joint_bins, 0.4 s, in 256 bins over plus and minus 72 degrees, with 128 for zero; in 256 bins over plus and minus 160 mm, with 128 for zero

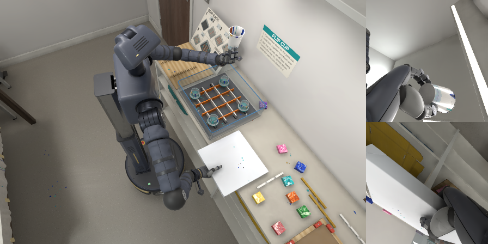R joints 13 76 -84 107 -74 -43 -41, 397 -371 17, 96 22 16, 16 1 -99, 0, tips 16 34 121, 20 48 123, 3 48 123, -13 49 122, -28 53 109. L joints 48 27 -48 86 14 62 -107, 541 73 505, 0 1 100, 18 98 -1, 44, tips 15 -13 124, 24 -72 125, 6 -72 125, -10 -42 56, -22 -42 51. Torso joints 804. Base. Camera 88 -720 1274, 12 48 -87, 97 -24 0

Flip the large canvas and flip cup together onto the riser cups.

128 132 129 135 135 123 111 0 128 129 128 128 126 127 128 128 128 128 128 128 127 128 128 128 128 128 128 128 128 128 78 128 128 128 128 128 128 128 128 128 128 128 128 128 128 128 128 128 128 128
